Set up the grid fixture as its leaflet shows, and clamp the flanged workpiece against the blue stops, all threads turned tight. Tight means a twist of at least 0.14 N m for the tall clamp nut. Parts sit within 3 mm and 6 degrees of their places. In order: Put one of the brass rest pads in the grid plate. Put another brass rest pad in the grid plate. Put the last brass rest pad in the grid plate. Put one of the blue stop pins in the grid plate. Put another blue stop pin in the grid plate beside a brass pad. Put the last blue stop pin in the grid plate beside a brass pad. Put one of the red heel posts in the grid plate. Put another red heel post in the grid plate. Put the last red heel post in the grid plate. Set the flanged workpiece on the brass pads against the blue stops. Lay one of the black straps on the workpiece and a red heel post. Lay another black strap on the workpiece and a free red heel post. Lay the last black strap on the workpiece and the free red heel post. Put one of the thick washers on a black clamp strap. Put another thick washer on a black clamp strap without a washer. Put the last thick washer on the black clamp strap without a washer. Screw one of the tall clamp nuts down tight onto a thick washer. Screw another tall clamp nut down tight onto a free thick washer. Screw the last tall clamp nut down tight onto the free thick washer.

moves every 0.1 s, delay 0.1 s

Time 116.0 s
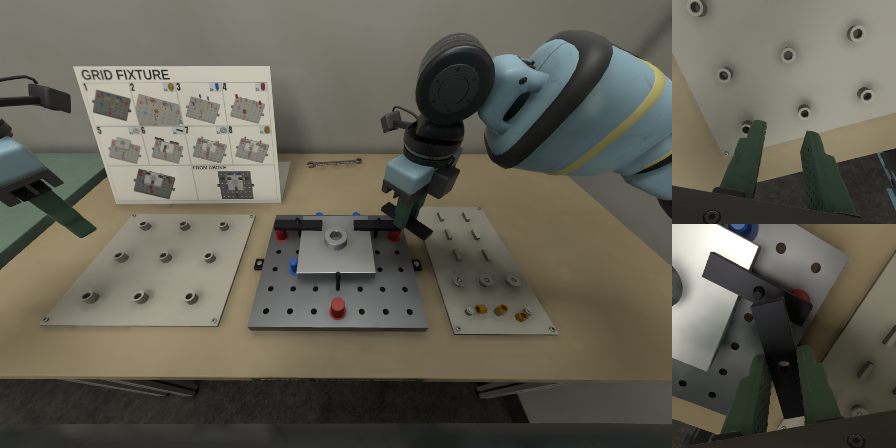C548 R529570319501600500580499559022e599531292 L408559306500600500587500450029e361528251 E500548

R458500469499529500500e469488511
R459500470499529500500e467491510
R462501471500528500500e468493508
R470506476500523500500
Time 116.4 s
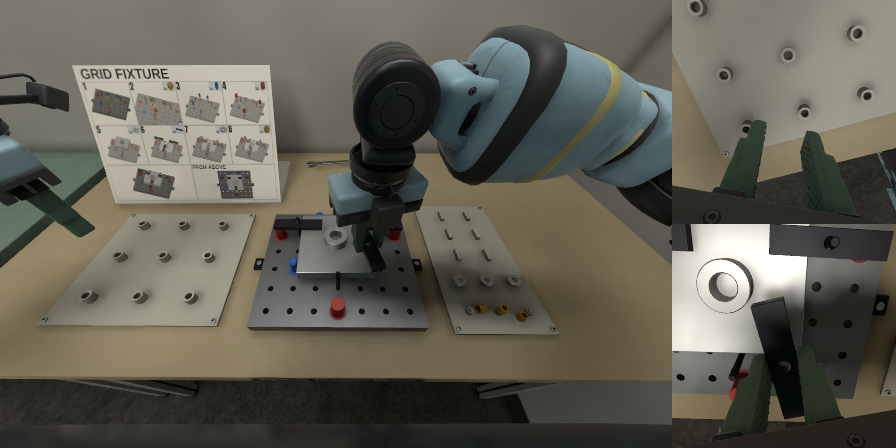C548 R511570306501600500598500520022e586526297 L408558306500600500587500450029e361528251 E500548

R481511485500513500500
R491510493
R497505498500501501500
hold
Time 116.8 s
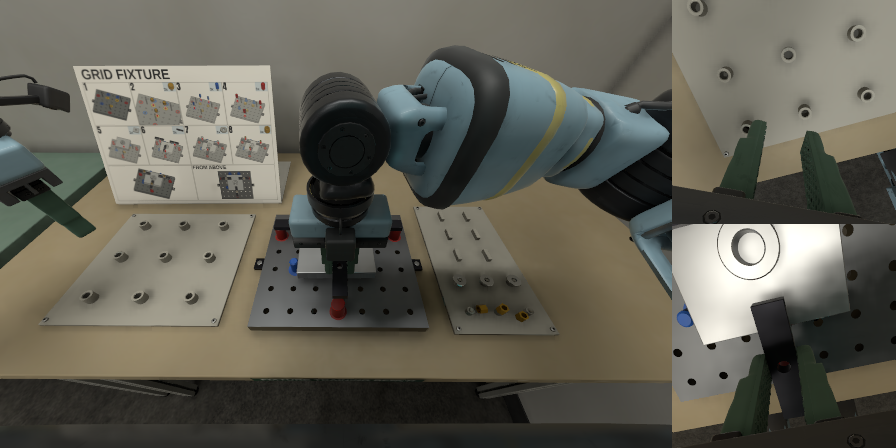C548 R501574298500600500600500499022e578527299 L408558306500600500587500450029e361528251 E500548

hold
hold
R500502501
R499505501
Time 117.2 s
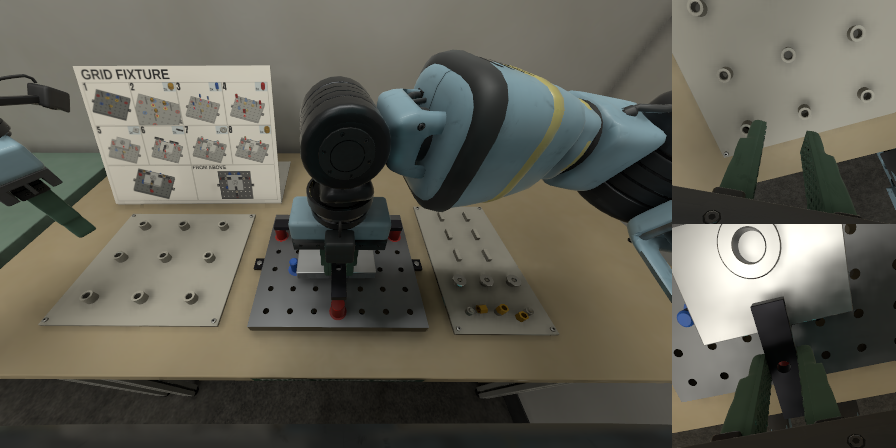C548 R501574299500600500600500498022e578527299 L408558306500600500587500450029e361528251 E500548

R499507500
R500507500
R500510500
R500513500
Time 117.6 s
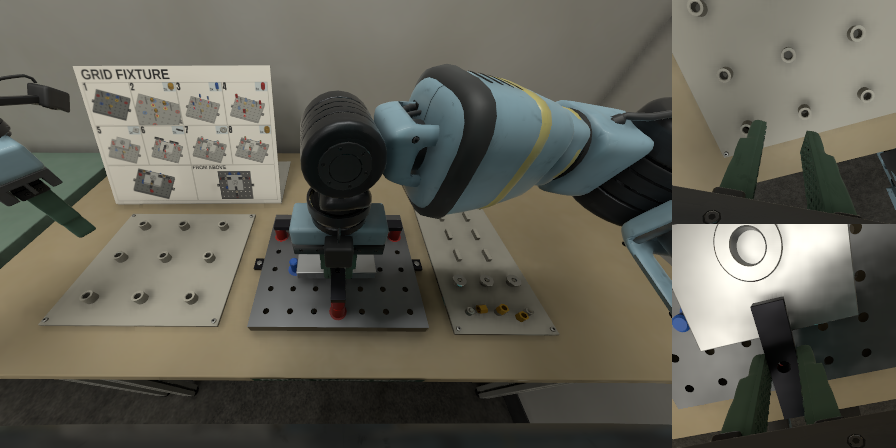C548 R501577299500600500600500498022e578528299 L408558306500600500587500450029e361528251 E500548

R500513500
R500509500
hold
R500501500
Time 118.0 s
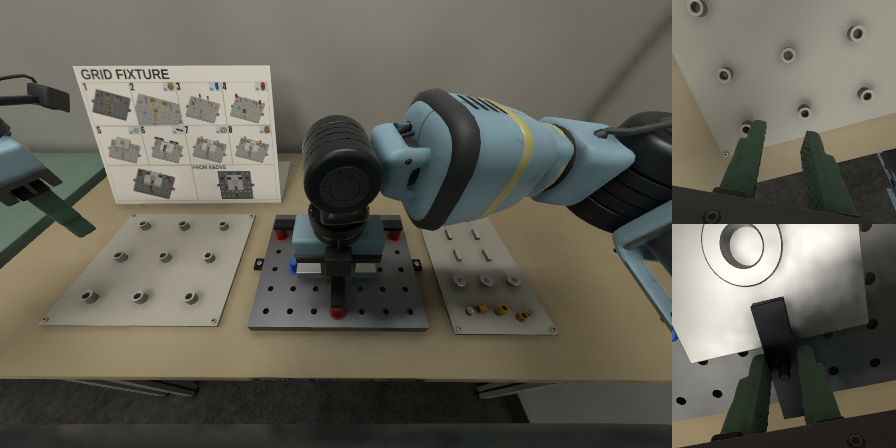C548 R501582299500600500600500498022e578531299 L408558306500600500587500450029e361528251 E500548

hold
hold
R500501500500500500510
hold
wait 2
